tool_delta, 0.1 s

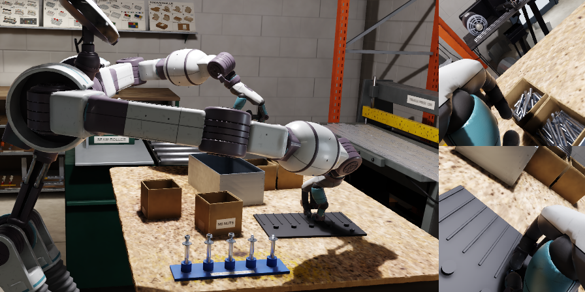R 315 598 1716, 2 100 -3, -33 3 94, 0, tips 24 43 133, 27 71 136, 9 55 82. L 130 393 2149, 0 100 0, -100 0 0, 8, tips 24 -38 133, 26 -79 136, 9 -54 93. Base. Camera 615, 1 21 98, 100 -4 0

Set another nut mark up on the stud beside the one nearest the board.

R501498477t500502499i500498499m500500502 L500500500500500500499t500500500i500500500m500500500 B500500500
